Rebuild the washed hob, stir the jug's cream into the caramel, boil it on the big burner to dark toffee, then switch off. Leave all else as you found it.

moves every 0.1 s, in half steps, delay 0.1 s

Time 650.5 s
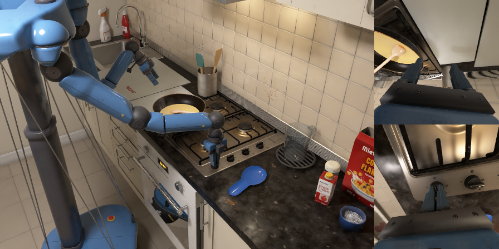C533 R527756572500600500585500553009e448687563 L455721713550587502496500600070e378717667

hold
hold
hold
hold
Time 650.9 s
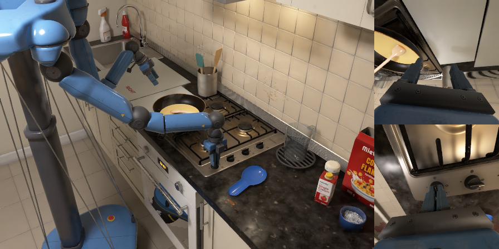C533 R527756572500600500585500553009e448687563 L455721713550587502496500600070e378717667

hold
hold
hold
hold
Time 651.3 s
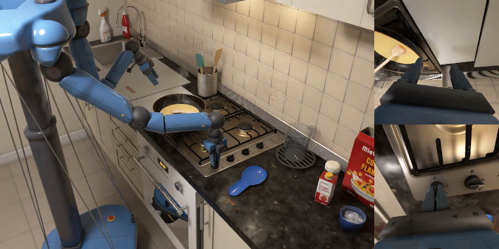C533 R527756572500600500585500553009e448687563 L455721713550587502496500600070e378717667

hold
hold
hold
hold
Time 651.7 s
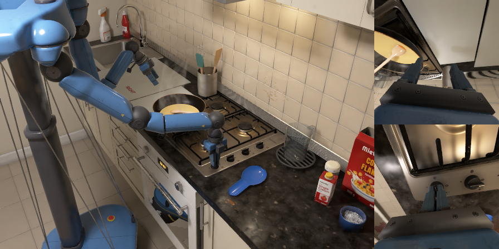C533 R527756572500600500585500553009e448687563 L455721713550587502496500600070e378717667

hold
hold
hold
hold
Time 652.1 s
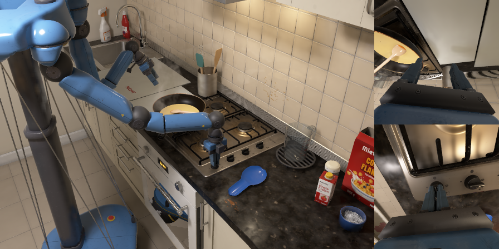C533 R527756572500600500585500553009e448687563 L455721713550587502496500600070e378717667

hold
hold
hold
hold
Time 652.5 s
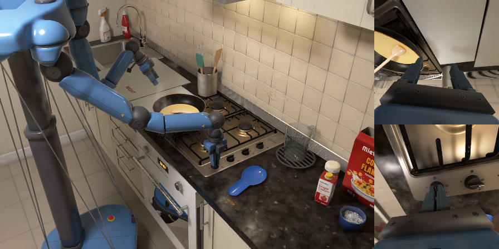C533 R527756572500600500585500553009e448687563 L455721713550587502496500600070e378717667

hold
hold
hold
hold
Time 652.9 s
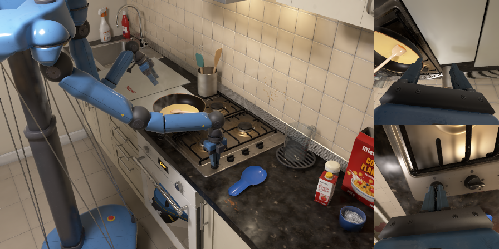C533 R527756572500600500585500553009e448687563 L455721713550587502496500600070e378717667

hold
hold
hold
hold
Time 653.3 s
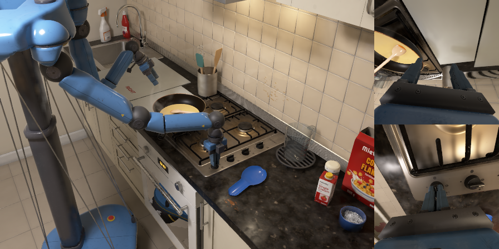C533 R527756572500600500585500553009e448687563 L455721713550587502496500600070e378717667

hold
hold
hold
hold
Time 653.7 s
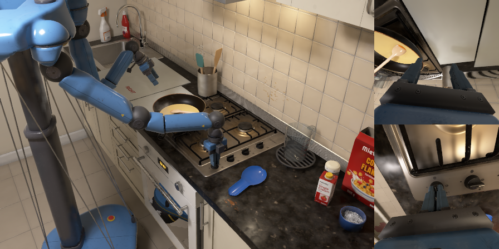C533 R527756572500600500585500553009e448687563 L455721713550587502496500600070e378717667

hold
hold
hold
hold
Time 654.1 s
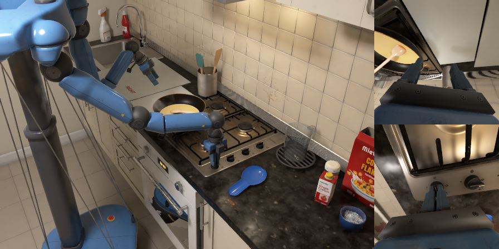C533 R527756572500600500585500553009e448687563 L455721713550587502496500600070e378717667

hold
hold
hold
hold
